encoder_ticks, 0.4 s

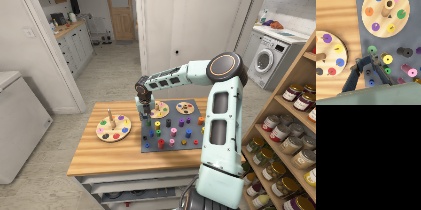R joints -144 -57 -119 99 -67 54 50, 589 42 961, 18 -1 -98, 1 -100 1, 14. Torso joints 436. Base. Camera 2 115 1581, 73 -18 -65, -24 -97 0
414,1395,697,3178,1285,2667,2620,14,436,0,0,2048

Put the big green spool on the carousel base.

429,1393,713,3136,1309,2697,2567,42,436,0,0,2048
